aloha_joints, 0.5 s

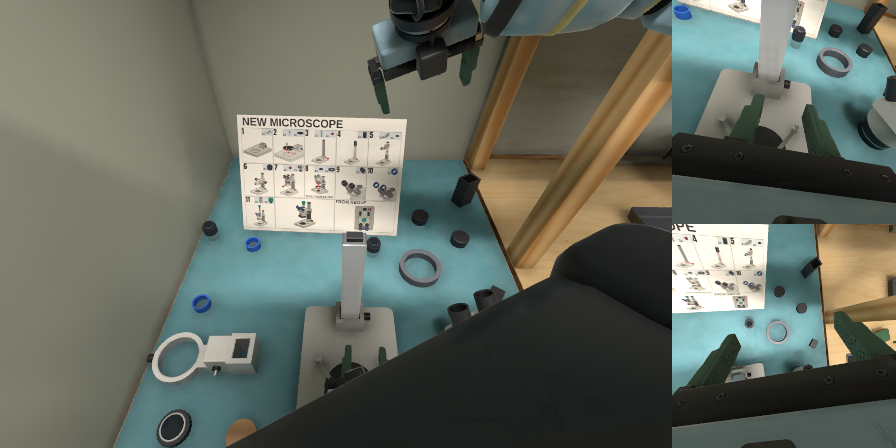R joints 138 52 -105 107 -98 105 -114, 488 -357 442, 28 -44 -85, -35 -87 34, 110. L joints 26 1 -83 109 -39 -72 56, 282 -165 115, 77 -44 -47, -50 -87 0, 46. Torso joints 484. Base. Head -26 47. Camera 129 -36 646, 61 -30 -73, -44 -90 0
[0.461, 0.012, -1.447, 1.899, -0.684, -1.261, 0.981, 0.42, 2.413, 0.902, -1.835, 1.875, -1.705, 1.837, -1.987, 1.00, 0.484, 0.000, 0.000, 0.000, -0.454, 0.820]

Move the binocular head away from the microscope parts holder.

[0.463, 0.014, -1.444, 1.899, -0.680, -1.258, 0.981, 0.42, 2.411, 0.897, -1.836, 1.868, -1.707, 1.834, -1.988, 1.00, 0.484, -0.121, 0.061, -0.128, -0.453, 0.820]
